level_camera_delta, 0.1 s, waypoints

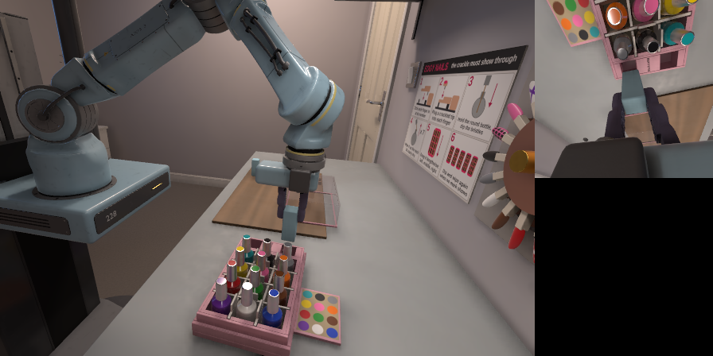R 68 222 410, 0 100 0, -97 0 24, 25. Base. Camera 342, 2 36 93, 100 -6 0

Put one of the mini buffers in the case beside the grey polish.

R501511497500499500498 B500500500
